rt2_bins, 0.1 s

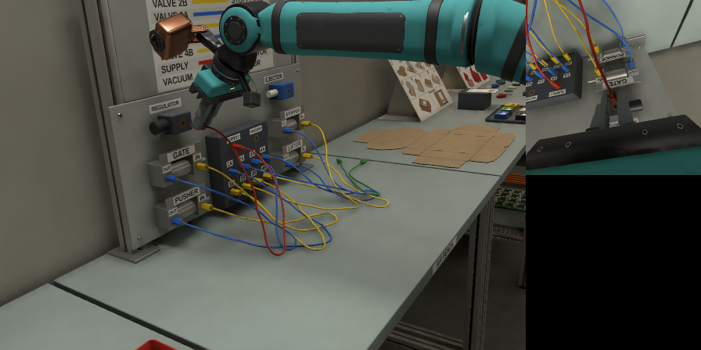R 731 483 270, 52 34 -78, -55 84 0, 14. Camera -236 702 472, 90 -31 -31, -35 -93 -7

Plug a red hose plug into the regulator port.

0 131 129 129 128 128 128 255
